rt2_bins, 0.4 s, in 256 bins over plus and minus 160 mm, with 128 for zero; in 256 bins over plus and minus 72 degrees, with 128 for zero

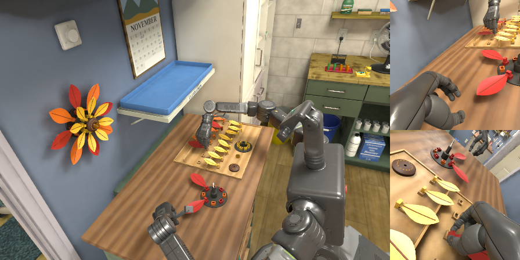R 604 -251 35, 0 1 -100, -2 100 1, 0, tips 15 37 124, 16 58 125, 7 44 63, -10 42 56, -22 42 51. L 533 248 63, -8 -37 -93, -78 60 -17, 26, tips 15 -26 124, 24 -68 126, 6 -67 125, -10 -40 66, -21 -39 60. Base. Camera 145 752 920, 38 -73 -57, -90 -42 -6

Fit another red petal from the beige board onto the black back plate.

0 122 138 159 128 128 120 255 128 128 128 128 128 128 128 129 127 128 129 128 128 128 128 128 128 128 128 128 128 185 128 128 128 128 128 128 128 128 128 128 128 128 128 128 128 128 128 128
